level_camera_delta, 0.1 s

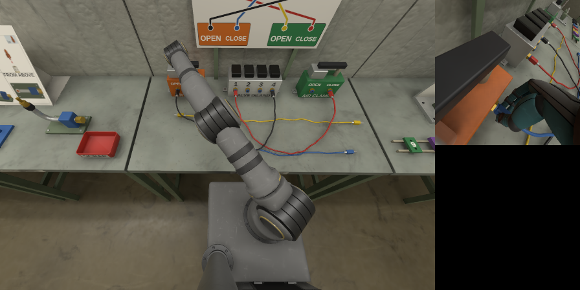R -95 562 562, -34 93 17, 94 34 -1, 10, tips 13 28 104, 16 51 105, 1 50 105. Base. Head 0 62. Camera 618, 0 88 47, 100 0 0

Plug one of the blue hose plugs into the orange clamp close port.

R500501499500500500501t500500500i499501500m498501500 B500500500 E500500
